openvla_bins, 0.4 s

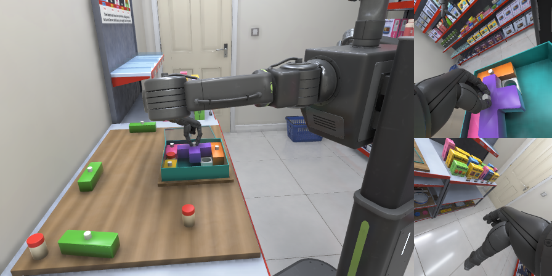R 522 -260 1191, 2 92 40, -49 -34 80, 81, tips 13 -10 103, 18 89 104, 3 90 105, -11 90 102, -24 88 86. L -48 17 957, 8 93 37, -85 26 -47, 6, tips 13 -28 104, 21 -47 105, 5 -48 105, -8 -36 47, -18 -35 43. Base. Camera 490, -2 -92 -40

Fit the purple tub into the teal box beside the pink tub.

128 128 128 128 128 128 255 128 128 128 128 128 128 128 128 128 128 128 128 128 128 128 128 135 132 128 128 128 0 128 128 128 128 128 128 128 128 128 128 128 128 128 128 128 128 128 128
